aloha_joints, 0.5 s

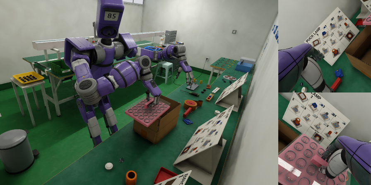R joints 90 32 -61 112 56 -103 64, 479 -70 1080, -18 -1 -98, 98 4 -18, 10, tips 16 34 123, 23 59 125, 4 59 125, -13 58 121. L joints 64 66 -25 107 75 -80 6, 496 319 1104, 0 1 -100, -93 37 0, 96, tips 15 12 123, 21 -106 124, 4 -107 125, -13 -107 122. Torso joints 486. Base. Camera 846 -719 1522, -50 73 -46, 79 60 8
[1.117, 1.143, -0.439, 1.864, 1.303, -1.388, 0.106, 1.00, 0.015, 0.012, 0.123, 0.021, -0.106, 0.124, 0.004, -0.107, 0.125, -0.013, -0.107, 0.122, 1.576, 0.560, -1.067, 1.953, 0.980, -1.796, 1.119, 0.11, 0.016, 0.034, 0.123, 0.023, 0.059, 0.125, 0.004, 0.059, 0.125, -0.013, 0.058, 0.121, 0.486, 0.000, 0.000, 0.000]

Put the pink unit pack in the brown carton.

[1.116, 1.145, -0.437, 1.865, 1.304, -1.387, 0.107, 1.00, 0.015, 0.013, 0.122, 0.021, -0.106, 0.124, 0.004, -0.107, 0.125, -0.013, -0.107, 0.122, 1.647, 0.247, -1.237, 1.805, 0.884, -1.786, 1.313, 0.00, 0.018, 0.062, 0.111, 0.020, 0.041, 0.118, 0.004, 0.048, 0.119, -0.012, 0.055, 0.120, 0.486, 0.000, 0.000, 0.000]
